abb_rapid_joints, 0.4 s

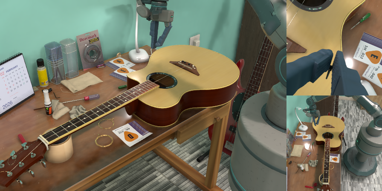R joints 8 51 73 13 67 55, 662 -40 148, -15 24 -96, 93 35 -6, 5. Torso joints 27. Camera -293 861 786, 62 -55 -56, -66 -76 1
MoveAbsJ [8.4,51.3,72.7,13.2,67.3,55.0], vmax, fine, tool0;
g_MoveTo 4.9;
Set_torso [26.9];

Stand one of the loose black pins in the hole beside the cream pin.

MoveAbsJ [14.3,52.4,73.7,25.4,74.8,51.9], vmax, fine, tool0;
g_MoveTo 3.1;
